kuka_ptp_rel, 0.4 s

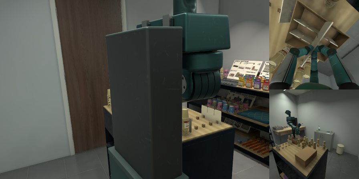R joints -77 64 58 -45 -107 -118, 293 545 192, 7 1 -100, -99 8 -7, 0, tips 0 -11 153, 6 4 152, -6 4 152. Torso joints 609. Base. Camera -353 -398 534, 47 85 -22, 87 -49 -5

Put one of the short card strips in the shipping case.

PTP_REL {A1 0.00, A2 -1.43, A3 -0.33, A4 0.36, A5 1.23, A6 1.30}
GRIP(0.0)
